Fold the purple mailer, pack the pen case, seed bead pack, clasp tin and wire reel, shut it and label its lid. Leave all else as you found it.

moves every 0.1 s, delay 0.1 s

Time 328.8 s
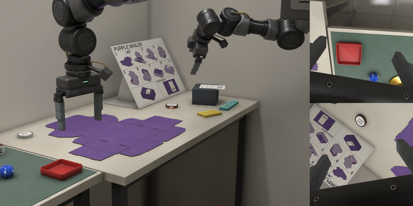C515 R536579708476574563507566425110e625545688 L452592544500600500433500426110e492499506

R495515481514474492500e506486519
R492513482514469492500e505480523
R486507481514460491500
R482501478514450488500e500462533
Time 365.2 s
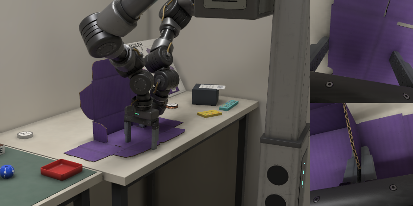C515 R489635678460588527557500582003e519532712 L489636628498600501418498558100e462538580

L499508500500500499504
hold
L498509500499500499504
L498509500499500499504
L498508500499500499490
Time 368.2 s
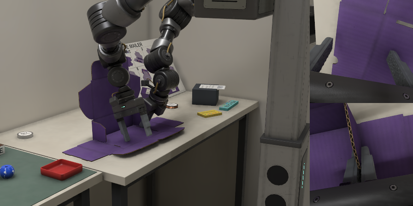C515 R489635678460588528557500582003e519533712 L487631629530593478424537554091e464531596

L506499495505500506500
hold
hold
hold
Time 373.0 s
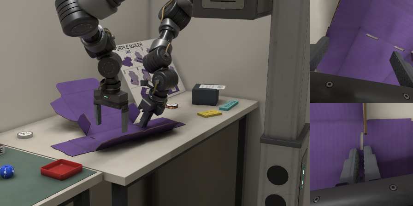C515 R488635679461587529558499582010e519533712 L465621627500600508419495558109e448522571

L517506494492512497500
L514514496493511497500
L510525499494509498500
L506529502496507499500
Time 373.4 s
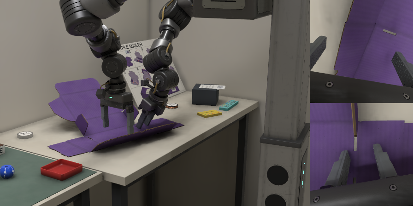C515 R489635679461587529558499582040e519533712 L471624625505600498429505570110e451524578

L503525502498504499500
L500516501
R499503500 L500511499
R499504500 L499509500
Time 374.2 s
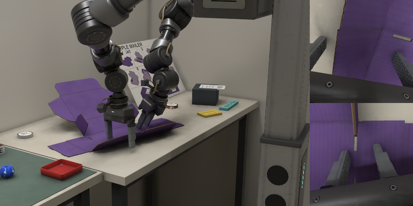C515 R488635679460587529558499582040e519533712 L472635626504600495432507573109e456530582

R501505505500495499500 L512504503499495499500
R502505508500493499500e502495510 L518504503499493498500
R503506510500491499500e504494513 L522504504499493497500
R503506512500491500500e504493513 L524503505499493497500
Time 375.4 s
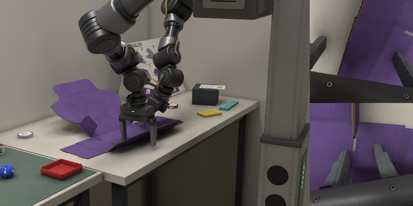C515 R490635685455587517535500594040e523527723 L487635630504600497415505553110e461536584

R491489506496504492500e513500515
R486487510494507487500e508496512
R483486513492509484500
R483486512491510484500
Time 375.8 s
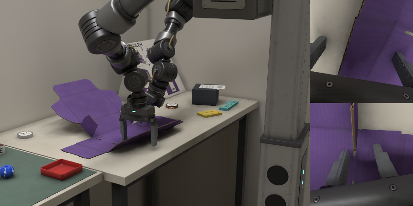C515 R487630688467593514541501591040e525525728 L487635630504600497415505553110e461536584

R483486512491510484500
R486489510493509486500
R491492506496506491500
R497498502
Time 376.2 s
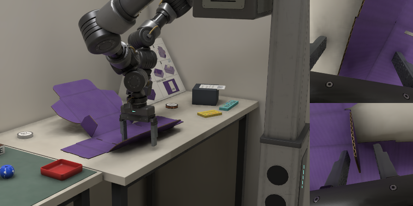C515 R480625692488599506553501585040e521520726 L487635630504600497415505553110e461536584

hold
hold
R499500495500505500494 L503505500
R497499491500510500500 L503506500
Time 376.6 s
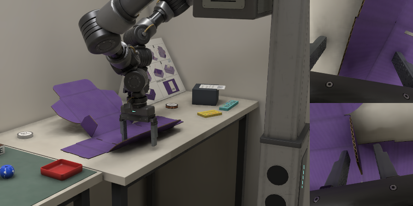C515 R480625692489599506554501584040e520520725 L487635630504600497415505553110e461536584

R497499492500508500500
R499500497500504500494 L503507499
hold
R500501501500500500494
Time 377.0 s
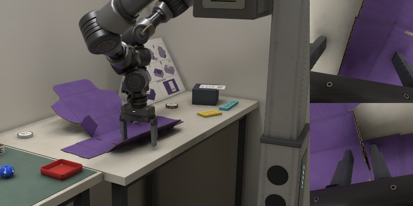C515 R479624689490599507561501579028e519521724 L487635630504600497415504553110e462536584

R500501500
R501501498502500501494
R504502497503500503500
R507503495504500505494
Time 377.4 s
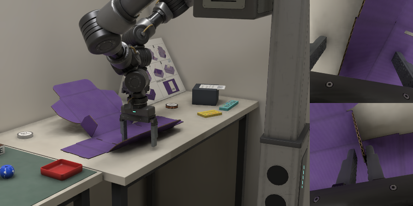C515 R480624689489599508562500579016e519521724 L487635630503600498415504553109e462536584

R509505494505500507500
R509506492505500507497
R509508492506500507500
R508509493506500508497
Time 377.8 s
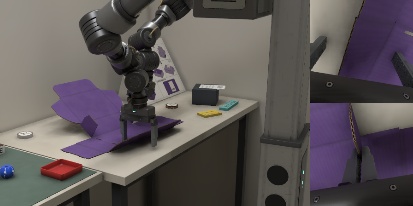C515 R484626686480597515562500579004e521525722 L487635630503600498415504553110e462536584

R506510494506499508500
R506512494505499506500
R506514495504500505500
R505514496503500504500
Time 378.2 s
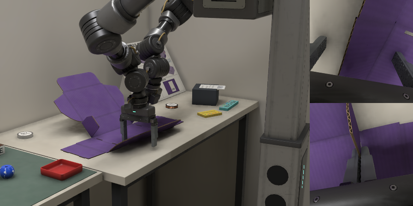C515 R487629684469592525561500579002e522530719 L487635630503600498415504553110e462536584

R503513497502500503504
R501511499502500503500
R500512501
R499512502501500501500
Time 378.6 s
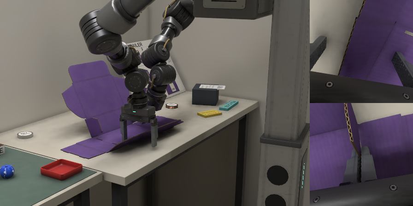C515 R489633682464589529562500579003e523534716 L487635630503600498415504553110e462536584

R497511502500500501500
R497511502 L502507499498501496500
R497510503
hold
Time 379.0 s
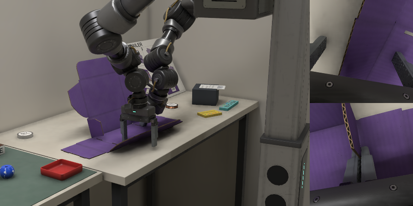C515 R489635682462588529561500579003e523535716 L487635630503600498415504553110e462536584

hold
R498507502500500499527
R499504501
R499501501500499500500
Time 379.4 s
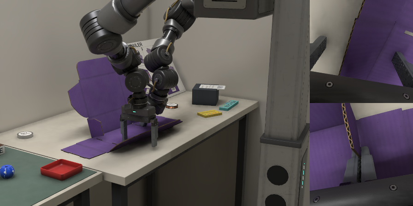C515 R489635682462588529561500579003e524535716 L487635630503600498415504553110e462536584

R498497501499499500500
R492491505495500495500
R486487510492500489500e493479514
R483485514490500486500e490473515
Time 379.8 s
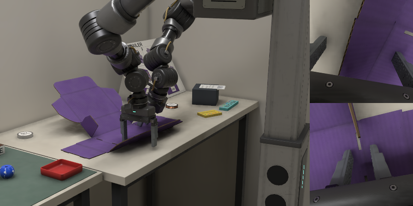C515 R488633682464589527561501579030e523533717 L487635630503600498415504553109e461536584

R483485514489499485500
R483485514489499485500
R484486513490500487500
R489491508493500491500
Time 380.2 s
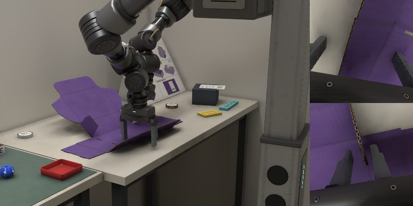C515 R481626688485598511560500580030e519522723 L487635630503600498415504553109e461536584

hold
R499500500
hold
hold
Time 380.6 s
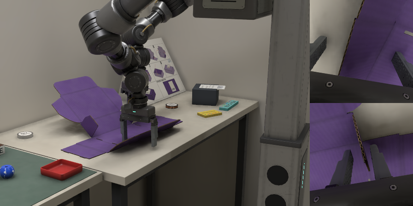C515 R479624689490599507560500580030e518520723 L487635630503600498415504553109e461536584

R499501501500500500494
hold
hold
R499501500500500500494
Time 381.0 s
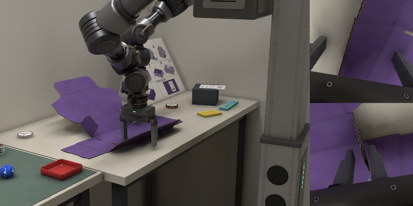C515 R479624690490599507560500580024e518520723 L487635630503600498415504553109e461536584

hold
R499501500500500500494
hold
R500501501500500500496
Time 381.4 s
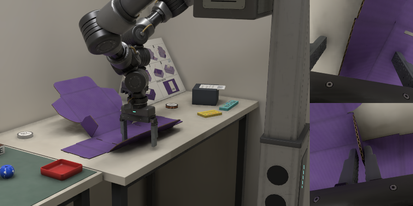C515 R479624689490599507560500580012e518520723 L487635630503600498415504553109e461536584

hold
R499501501500500500497
hold
hold
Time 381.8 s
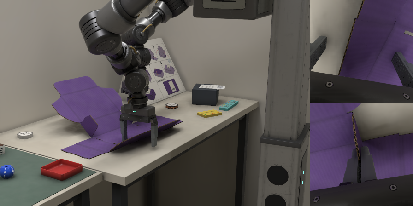C515 R479624690490599507560500580002e518520723 L487635630503600498415504553109e461536584

R500501499
R502501497501500502500
R505503494503500504504
R507504492503500505500
R510506490503500505500
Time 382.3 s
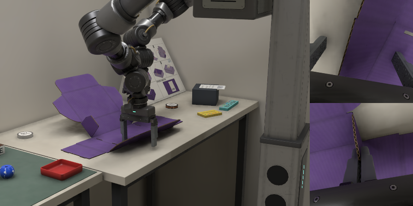C515 R480625689484598512561500579003e519522723 L487635630503600498415504553109e461536584

R511508489504499506500
R510511490504499506500
R509512491504499506500
R508513492504499506500
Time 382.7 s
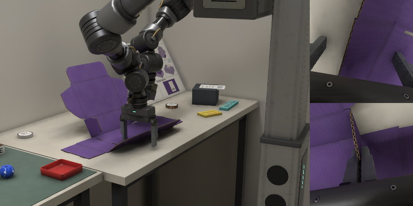C515 R484627686475595520561500579003e521526721 L487635630503600498415504553110e461536584

R507513493504499505500
R505513494503499504500
R504512495502499504500
R503511496502499504500
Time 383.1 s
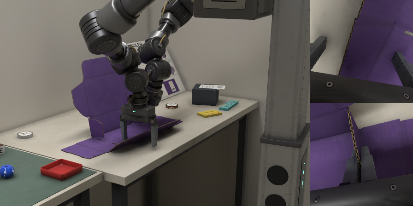C515 R486630684468591525561500579003e522530719 L487635630503600498415504553110e461536584

R502511496502499503500
R501511497502499502500
R500512498501499501500
R500512499500499500500
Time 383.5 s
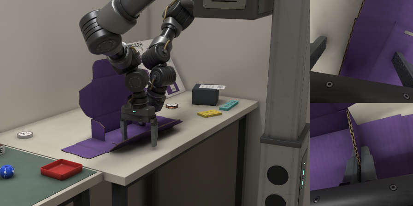C515 R488633683463588529561500579003e523534716 L487635630503600498415504553110e462536584

R499513499
R499513499
R499511499499498499504
hold
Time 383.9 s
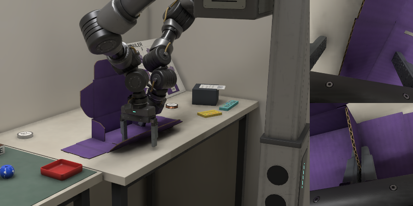C515 R488635683462588529561500579003e523534716 L487635630503600498415504553110e462536584

hold
R499509500499499499500
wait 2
R499510500499499499490 L502500500499500498500
R499511500 L501493500500500500500
R499512500 L494489497503502503500e491491494
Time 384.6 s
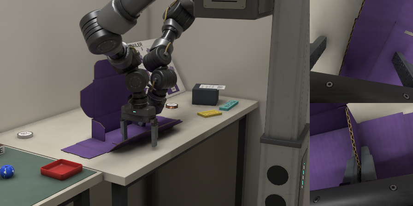C515 R488635683462588529561500579003e523534716 L488635630502600498415503552110e461536583

R500513500 L485488495505504507500
R500514500 L482490492507504509500
R500515500 L481491492508504509500
L480490493508505510500
